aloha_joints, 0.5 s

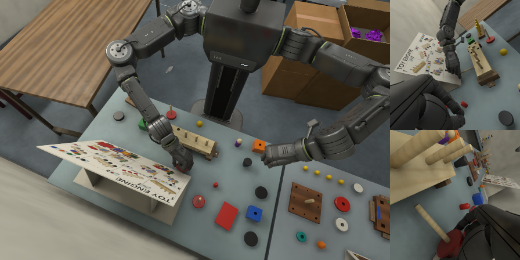R joints 82 39 -98 92 93 -33 -52, 573 -66 40, 42 2 -91, -3 100 1, 27, tips 12 13 104, 12 67 105, 5 37 55, -8 33 51, -18 33 46. L joints 114 58 -110 99 127 -60 -44, 506 203 206, 0 0 -100, -26 97 0, 0, tips 11 -31 104, 16 -40 104, 5 -37 57, -8 -35 51, -18 -33 46. Torso joints 657. Base. Camera 788 8 801, -45 -9 -89, -30 95 6
[1.987, 1.016, -1.914, 1.721, 2.213, -1.054, -0.761, 0.00, 0.011, -0.031, 0.104, 0.016, -0.040, 0.104, 0.005, -0.037, 0.057, -0.008, -0.035, 0.051, -0.018, -0.033, 0.046, 1.428, 0.680, -1.719, 1.611, 1.629, -0.578, -0.905, 0.33, 0.012, 0.013, 0.104, 0.012, 0.067, 0.105, 0.005, 0.037, 0.055, -0.008, 0.033, 0.051, -0.018, 0.033, 0.046, 0.657, 0.000, 0.000, 0.000]

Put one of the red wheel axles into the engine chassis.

[1.985, 1.017, -1.915, 1.722, 2.212, -1.051, -0.761, 0.00, 0.012, -0.035, 0.103, 0.016, -0.041, 0.104, 0.005, -0.037, 0.057, -0.008, -0.035, 0.051, -0.018, -0.033, 0.047, 1.379, 0.582, -1.633, 1.462, 1.910, -0.652, -0.927, 0.15, 0.014, 0.031, 0.101, 0.014, 0.048, 0.101, 0.005, 0.037, 0.053, -0.008, 0.033, 0.048, -0.018, 0.034, 0.044, 0.658, 0.000, 0.000, 0.000]
